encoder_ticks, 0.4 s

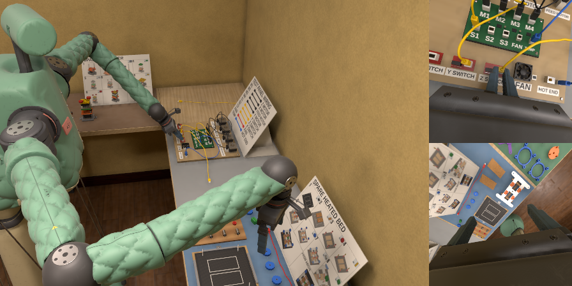R joints 98 74 -90 97 -87 97 -117, 729 -595 434, 0 0 -100, -65 -76 0, 110. L joints 59 82 -100 118 23 -37 72, 608 511 40, 57 0 -82, -1 -100 0, 11. Torso joints 813. Base. Camera 424 -1307 1246, 17 81 -56, 98 -19 2
3159,2895,1024,3154,1057,3148,718,110,2717,2980,914,3387,2312,1622,2871,11,813,0,0,2048

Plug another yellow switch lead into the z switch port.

3159,2895,1023,3154,1056,3147,718,110,2717,2982,914,3390,2313,1621,2871,22,813,0,0,2048
